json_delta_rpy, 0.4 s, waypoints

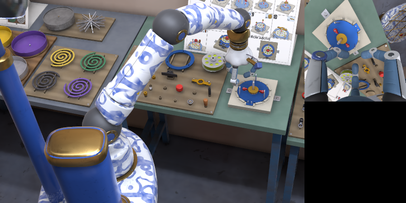R 417 -409 89, 1 -2 -100, -18 98 -2, 32, tips 0 -24 132, 21 12 132, -21 12 132. Base. Camera -878 -301 1317, 69 11 -71, 5 -99 -10

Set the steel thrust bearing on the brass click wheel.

{"arm": {"position": {"x": -17.6, "y": 93.6, "z": -24.2}, "rotation": {"roll": 0.6, "pitch": 0.0, "yaw": 0.7}, "grip": 0.22, "thumb": {"thumb_x": 0.0, "thumb_y": 0.4, "thumb_z": -0.4}, "index": {"index_x": -2.4, "index_y": -1.0, "index_z": -0.5}, "middle": {"middle_x": 2.0, "middle_y": -1.0, "middle_z": -0.5}}, "base": {"forward": 0.1, "left": -0.1, "turn_left": 0.0}}
